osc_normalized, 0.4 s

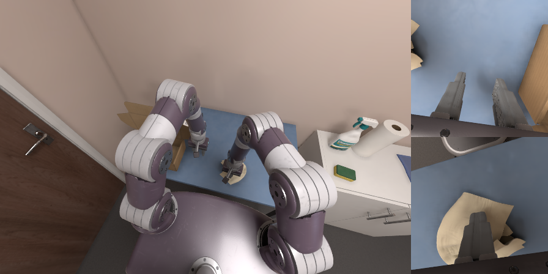R 348 -37 854, -1 -1 -100, 9 100 -1, 0. L 409 153 924, 0 0 -100, 2 100 0, 40. Base. Camera 13 18 1676, 55 14 -82, 24 -97 0

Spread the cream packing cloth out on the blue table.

[0.017, 0.139, -0.139, -0.075, 0.014, -0.001, 0.18, -0.001, 0.002, 0.000, 0.000, 0.000, 0.000, 0.15, 0.000, 0.000, 0.000]
